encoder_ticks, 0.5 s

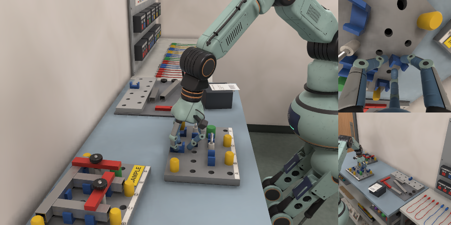R joints -41 46 75 -15 47 51, 485 401 898, 16 0 -99, 99 -2 16, 33, tips 0 -25 147, 21 12 146, -21 12 146. Torso joints 277. Base. Camera 425 1221 1370, 11 -91 -41, -99 -12 0
1582,2572,2899,1873,2585,2631,33,0,-25,147,21,12,146,-21,12,146,277,0,0,2048

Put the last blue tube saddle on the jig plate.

1587,2541,2902,1881,2610,2615,30,0,-23,147,20,12,147,-21,12,146,277,0,0,2048
